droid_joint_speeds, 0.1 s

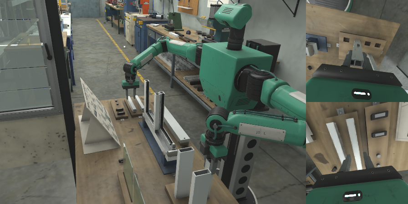R joints 89 74 -105 110 -96 75 -54, 499 -434 890, 0 0 -100, 100 1 0, 40. L joints 85 91 -89 131 87 -86 41, 383 424 972, 1 0 -100, 0 100 0, 30. Torso joints 645. Base. Camera 800 1012 1577, -27 -86 -44, -96 29 2

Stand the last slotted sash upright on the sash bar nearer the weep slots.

[0.00, 0.00, 0.00, 0.00, 0.00, 0.00, 0.00, 0.64, 0.11, -0.01, 0.17, 0.01, 0.18, -0.21, 0.01, 0.82, 0.000, 0.000, 0.000, 0.00]
